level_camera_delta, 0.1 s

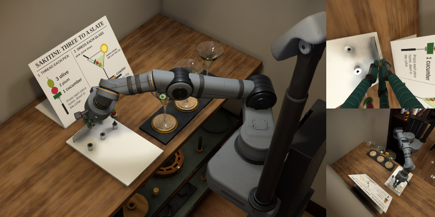R -278 1301 1156, -36 89 29, -91 -40 9, 12. Camera 1369, 1 73 69, 100 -1 0

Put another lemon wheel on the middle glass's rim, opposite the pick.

R503469501500501500497
